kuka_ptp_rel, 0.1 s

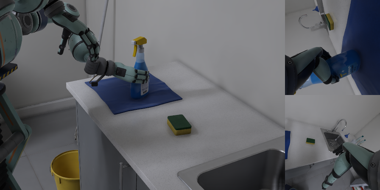R joints 130 11 -90 117 -88 89 -73, 379 63 344, 0 0 -100, 100 0 0, 96, tips 15 -12 123, 21 106 124, 4 106 125, -13 107 122. L joints 15 82 -48 131 -18 -74 29, 465 481 95, 37 86 -34, -92 39 0, 45, tips 15 -15 124, 21 -76 125, 4 -74 125, -13 -72 121. Torso joints 480. Camera 880 -993 807, -23 86 -46, 96 28 3

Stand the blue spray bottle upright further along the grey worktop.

L: PTP_REL {A1 0.05, A2 0.11, A3 0.06, A4 0.14, A5 0.14, A6 -0.05, A7 -0.05}
L: GRIP(30.3)
